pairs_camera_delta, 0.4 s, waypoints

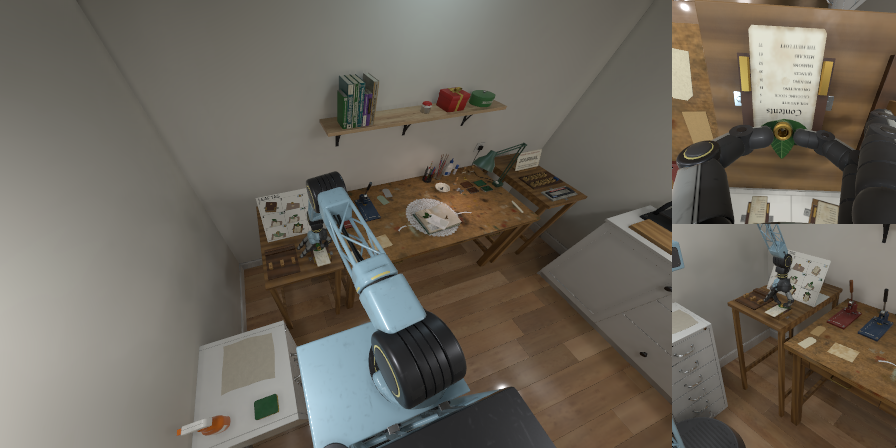R -107 148 1392, 1 67 75, -95 23 -20, 24, tips 0 -25 158, 30 114 166, 0 22 160, -30 119 162. Base. Camera 2044, 0 -66 -75

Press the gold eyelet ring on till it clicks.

position x=-1 y=-6 z=-8 grip=-1 thumb thumb_x=+0 thumb_y=+0 thumb_z=+0 index index_x=+0 index_y=+7 index_z=-6 middle middle_x=+0 middle_y=-1 middle_z=+0 ring ring_x=+0 ring_y=+5 ring_z=-4 | base forward=+0 left=+0 turn_left=+0.0
